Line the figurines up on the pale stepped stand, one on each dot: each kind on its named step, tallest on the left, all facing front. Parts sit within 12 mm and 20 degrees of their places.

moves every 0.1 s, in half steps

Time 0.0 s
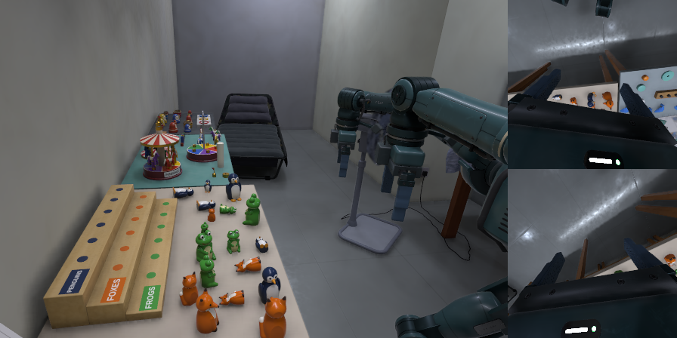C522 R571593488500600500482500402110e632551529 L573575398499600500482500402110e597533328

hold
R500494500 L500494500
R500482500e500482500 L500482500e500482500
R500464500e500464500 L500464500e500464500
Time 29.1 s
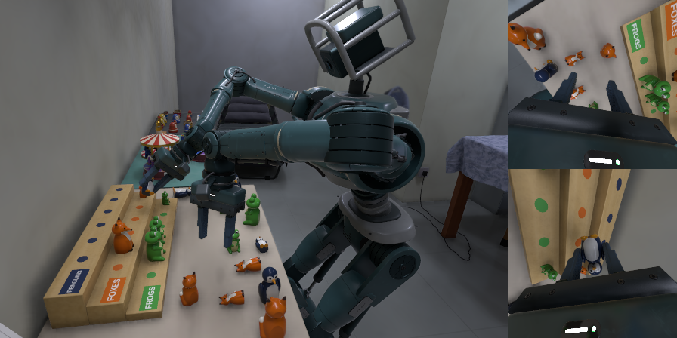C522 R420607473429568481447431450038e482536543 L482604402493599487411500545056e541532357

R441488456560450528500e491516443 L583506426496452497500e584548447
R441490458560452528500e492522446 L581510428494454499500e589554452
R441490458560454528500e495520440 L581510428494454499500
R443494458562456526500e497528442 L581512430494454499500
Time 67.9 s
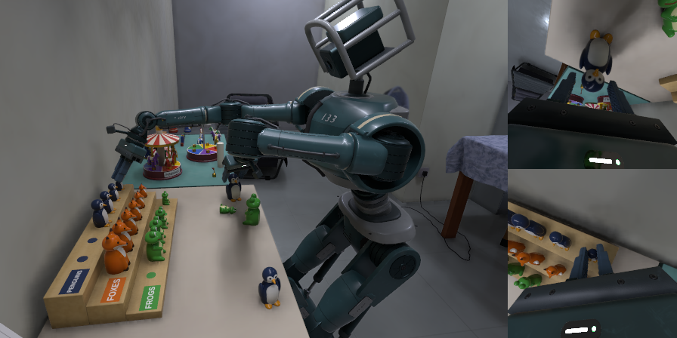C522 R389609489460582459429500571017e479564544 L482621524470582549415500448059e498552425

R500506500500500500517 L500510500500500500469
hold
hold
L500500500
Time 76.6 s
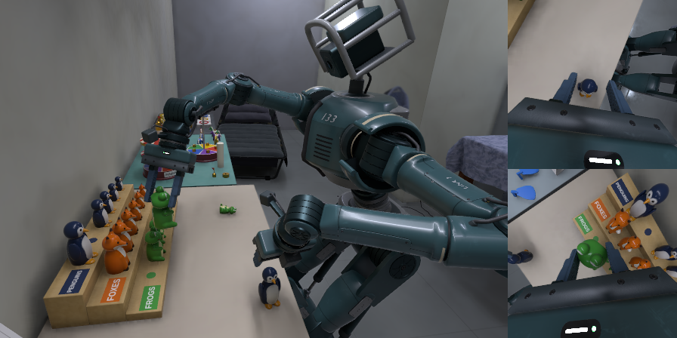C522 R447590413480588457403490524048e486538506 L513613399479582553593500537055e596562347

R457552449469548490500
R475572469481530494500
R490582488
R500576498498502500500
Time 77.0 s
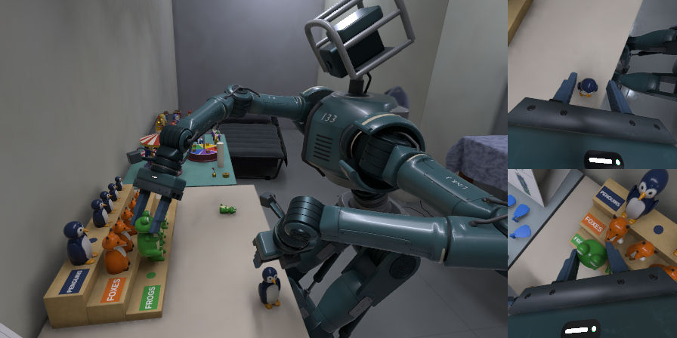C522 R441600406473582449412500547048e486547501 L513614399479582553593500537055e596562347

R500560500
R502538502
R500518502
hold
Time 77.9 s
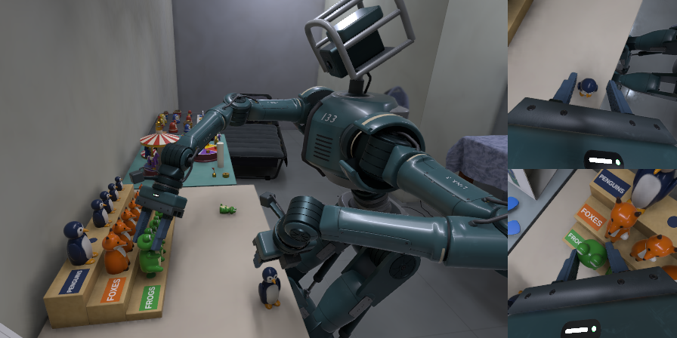C522 R441612406473582449412500547048e486552501 L513614399479582553593500537055e596562347

R500532500
R502532500
R502522500
R500510500500500500517
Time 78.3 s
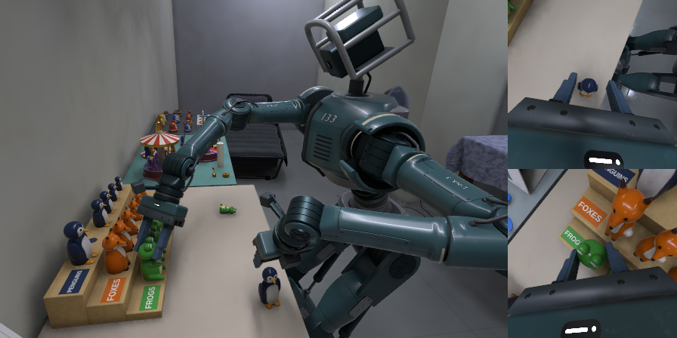C522 R441618406473582449412500547048e486556500 L513614399479582553593500537055e596562347

R500504500
hold
hold
R500498500
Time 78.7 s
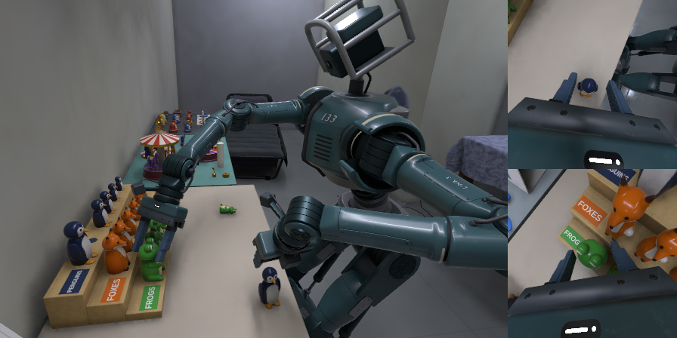C522 R441619406473582449412500547065e486556500 L513614399479582553593500537055e596562347

R500490500
R502478502
R504456511503496505500
R512440525510488512500
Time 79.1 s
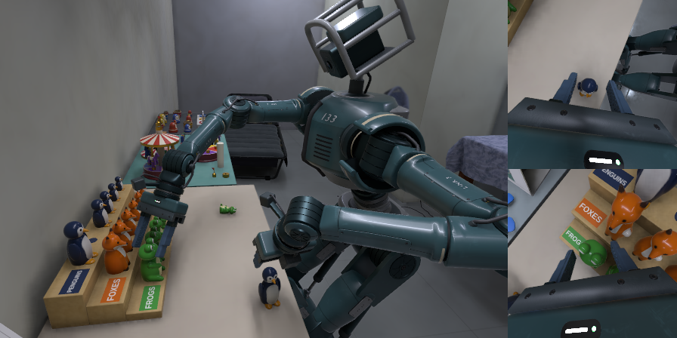C522 R442615407473582450411499546065e486553502 L513614399479582553593500537055e596562347

R524452554520474524500
R538480581530460534500e495416558
R543496596537452540500
R546502600541450540480
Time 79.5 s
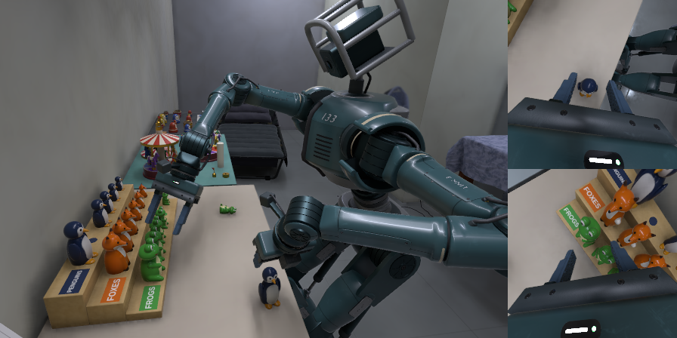C522 R448608422466584458406472520065e485536512 L513614399479582553593500537055e596562347

R547506603544448537500
R547508603546448535500
R546510602547448533500e525436529
R547514603549448532500
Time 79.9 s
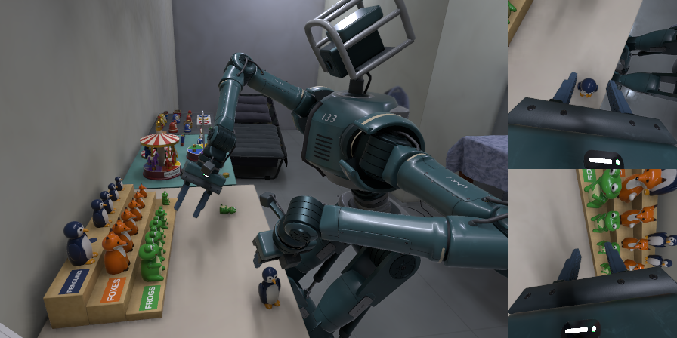C522 R458609443457585471418449474045e489522521 L513614399479582553593500537055e596562347

R547516605551448530500
R547518605552448528500e516472523
R546520602552450526500e513478519
R546522602555450523500e508488514
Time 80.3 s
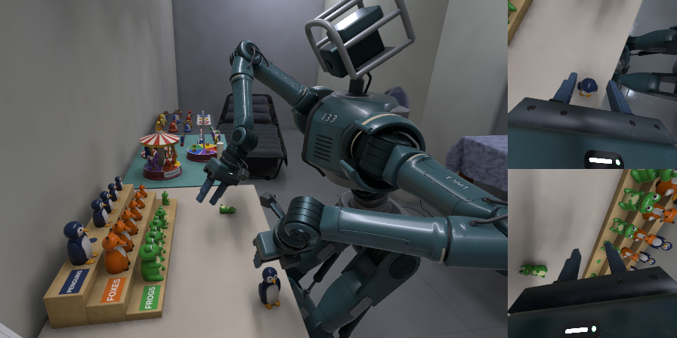C522 R468613464447584484446452431045e493514525 L513614399479582553593500537055e596562347

R546524598555452521500e505492505
R546530598555452519500
R545540596556454517500
R540544587552460514500
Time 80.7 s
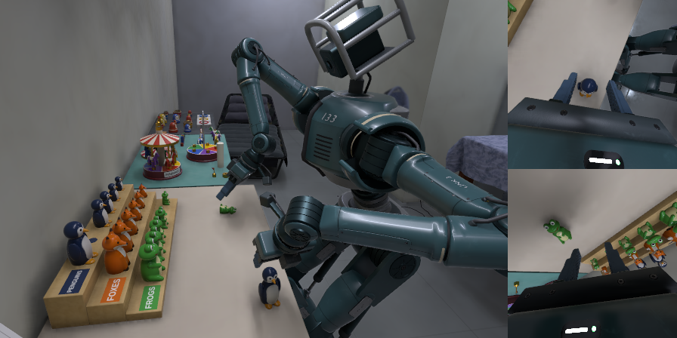C522 R477619485439579497480481404045e494513523 L513614399479582553593500537055e596562347

R531548563537472509500 L500500500
R519546538524482505500e480544468
R509530518512492502500e477540492
R503512507e484524507
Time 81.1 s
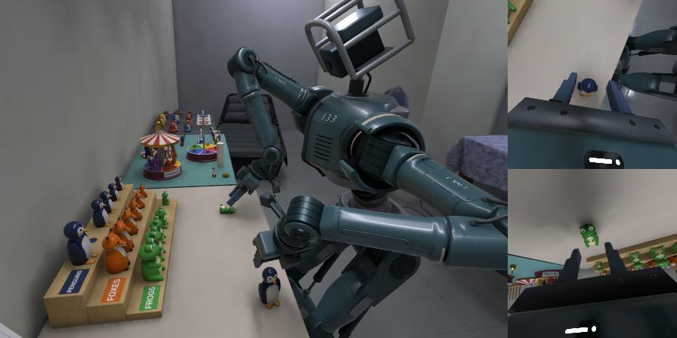C522 R482627494436577503496500400045e491520517 L513614399479582553593500537055e596562347

Re492508509
hold
hold
hold
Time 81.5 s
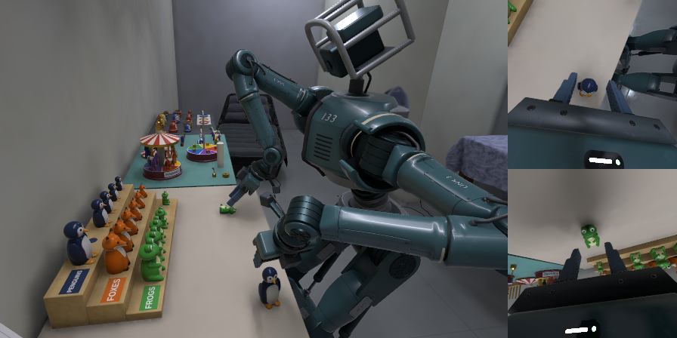C522 R482627494436576503496500400045e490521518 L513614399479582553593500537055e596562347

R500510500e491514504 L500510500
R500520500e482530509 L500520498502498500500
R500530500e473546515 L498530498
R500534500e470554519 L498536498500498500500
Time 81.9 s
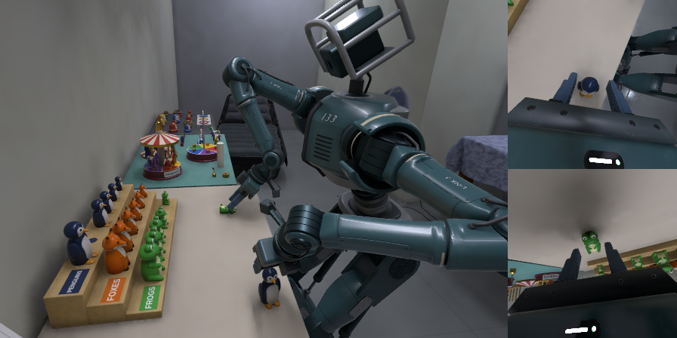C522 R482632494436577503495500400045e487526519 L513618399478582553592500538055e596562347

R500534500e475552515 L500536500
R500526500e484544509 L500528500
R500516500e488528512 L500516500
R500508500500500500476e491520515 L500508500500500500469
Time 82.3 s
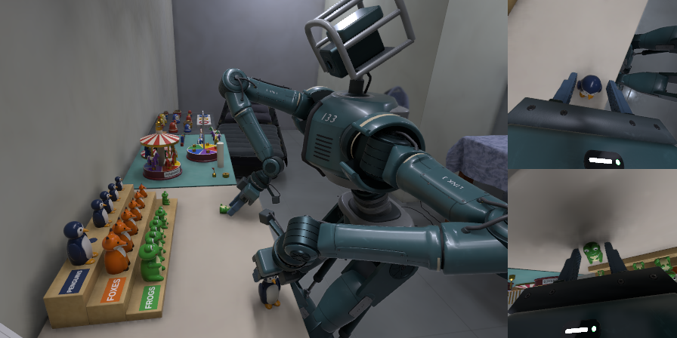C522 R482637494436577503495500400045e483536522 L513623399478582553592500538055e595562346

hold
hold
R500500500
hold
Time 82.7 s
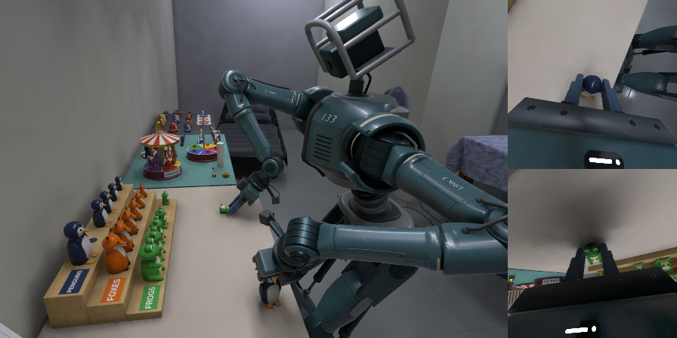C522 R482637494436576503495500400028e482537523 L513624399478582553592500538033e595562346

hold
R500498500500500500491 L500498500
R500490500e497496514 L500490500
R498478500498502500500e499494528 L498476500500498500500
R488456498485516501500e500488555 L483448503498494498500
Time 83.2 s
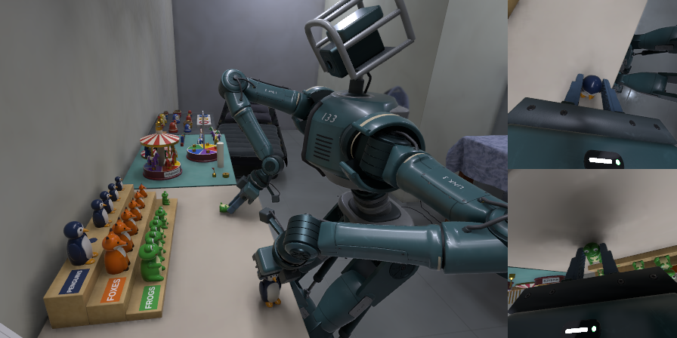C522 R482635494436577503495500400028e482536526 L513622399478582553592500539033e595562347

R475440493471530503500 L462422507496488497500
R461444490456546504500 L435414512495480495500
R454460487448554504500 L416422514493472493500
R448472486444558506500 L399428517493466493500
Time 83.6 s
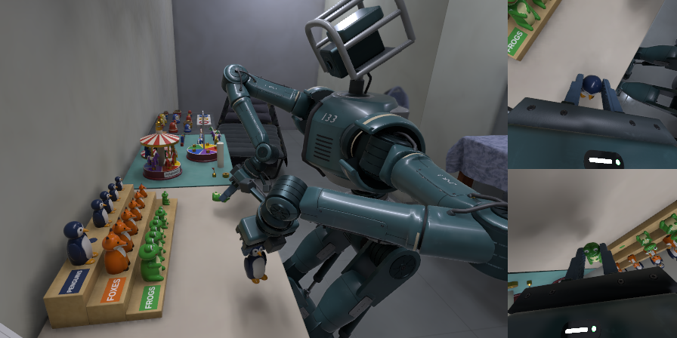C522 R475624492435576501467472410028e482534540 L501605401474585547586498551033e584559344

R447478488444558506500 L390436520493462495500e386452501
R449480488442558503500 L386442521493460495500
R450482486440558503500 L380446520493458497500
R448486486440556503500 L378452519494456497500
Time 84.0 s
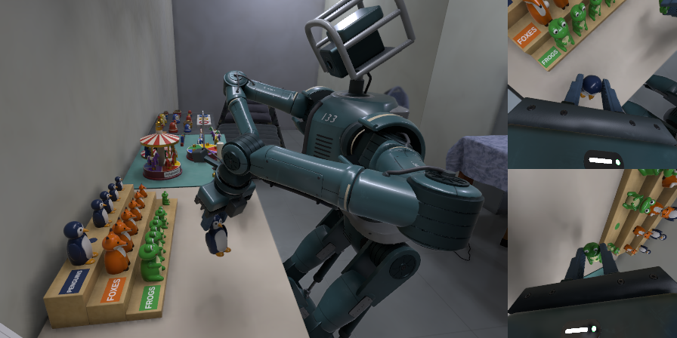C522 R464620489432573497438441449028e482541551 L478593405467588534569498573033e560549346

R450488486442554503500e500534531 L378458519496456499500
R450488486441556501500e501534525 L374462521496454501500e394450553
R450490486439556500500e500536522 L372464522495454503500e398452564
R450492486439554500500e501530516 L370468522497454506500e401460573
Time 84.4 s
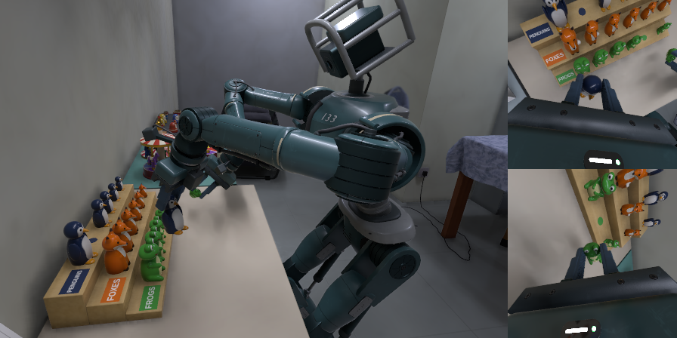C522 R454618486430571494429430505028e482548557 L452584410458589519542500591033e537538357

R452494487439554499500e500530512 L370474520499454506500e407472580
R450492484439554499500e500534510 L368480519500452508500e409480591
R450494486437554498500e500540508 L366486519500452510500
R450498486437552498500 L368498519500454512500
